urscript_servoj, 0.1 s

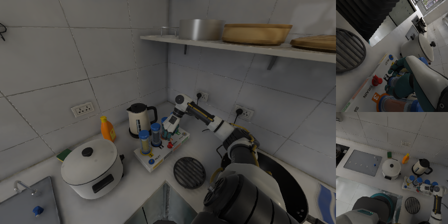R joints 15 65 97 101 -96 -86, 396 -432 944, 16 -3 -99, -11 99 -4, 30, tips 15 24 124, 24 69 125, 6 69 126, -10 41 62, -22 40 56. Torso joints 348. Base. Head -45 34. Camera 71 -69 1466, 57 -59 -58, -71 -71 2
servoj([0.2588, 1.1359, 1.6967, 1.7648, -1.6724, -1.5018])
rq_move(176)
set_thumb([0.015, 0.024, 0.124])
set_index([0.024, 0.069, 0.125])
set_middle([0.006, 0.069, 0.126])
set_ring([-0.010, 0.041, 0.062])
set_little([-0.022, 0.040, 0.056])
set_torso([0.348])
set_base([0.000, 0.000, 0.0000])
set_head([-0.7867, 0.5913])

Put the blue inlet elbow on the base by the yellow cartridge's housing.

servoj([0.3425, 1.2172, 1.7277, 1.8688, -1.7204, -1.4227])
rq_move(177)
set_thumb([0.015, 0.025, 0.124])
set_index([0.024, 0.070, 0.125])
set_middle([0.006, 0.070, 0.125])
set_ring([-0.010, 0.041, 0.065])
set_little([-0.021, 0.039, 0.060])
set_base([0.000, 0.000, 0.0001])
set_head([-0.7855, 0.5916])
